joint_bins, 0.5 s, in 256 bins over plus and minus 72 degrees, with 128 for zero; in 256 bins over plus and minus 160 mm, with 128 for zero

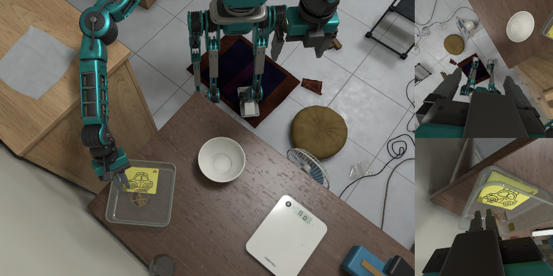R joints 72 47 -91 45 -74 42 -36, 639 -439 55, 50 14 -86, -40 91 -8, 12. L joints 132 17 -109 82 -50 92 -121, 438 51 408, 0 0 -100, 0 -100 0, 94. Torso joints 191. Camera 850 -195 1024, -33 3 -94, 9 100 0

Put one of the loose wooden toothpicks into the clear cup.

127 126 128 124 128 127 127 33 128 128 128 128 128 128 128 255 128
